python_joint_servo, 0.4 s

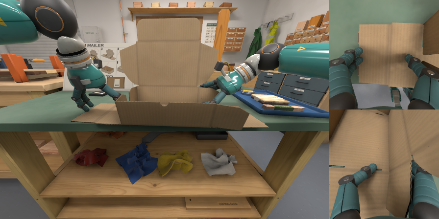R joints 61 52 -35 83 -78 62 -162, 581 -126 873, 17 75 -64, 97 -1 24, 39, tips 0 -25 144, 12 34 147, -12 28 146. L joints 68 59 -46 112 -125 88 -33, 537 206 871, 39 1 -92, -7 -100 -4, 96, tips 0 56 145, 12 -55 147, -12 -57 146. Torso joints 440. Base. Head 0 24. Camera 194 0 1013, 91 0 -40, 0 -100 0
right.servo_j([1.064, 0.908, -0.611, 1.441, -1.359, 1.085, -2.825])
right.gripper.move(0.039)
right.move_thumb(0.000, -0.025, 0.144)
right.move_index(0.012, 0.034, 0.147)
right.move_middle(-0.012, 0.028, 0.146)
left.servo_j([1.183, 1.031, -0.806, 1.963, -2.179, 1.532, -0.580])
left.gripper.move(0.096)
left.move_thumb(0.000, 0.056, 0.145)
left.move_index(0.012, -0.055, 0.147)
left.move_middle(-0.012, -0.057, 0.146)
torso.move(0.440)
base.move(0.000, 0.000, 0.000)
head.move(0.000, 0.419)

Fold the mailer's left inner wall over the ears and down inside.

right.servo_j([1.067, 0.899, -0.623, 1.460, -1.374, 1.087, -2.835])
right.gripper.move(0.041)
right.move_thumb(0.000, -0.029, 0.145)
right.move_index(0.012, 0.031, 0.147)
right.move_middle(-0.012, 0.027, 0.146)
left.servo_j([1.134, 1.074, -0.788, 2.045, -2.185, 1.535, -0.510])
left.gripper.move(0.094)
left.move_middle(-0.012, -0.054, 0.148)
torso.move(0.438)
head.move(0.000, 0.417)
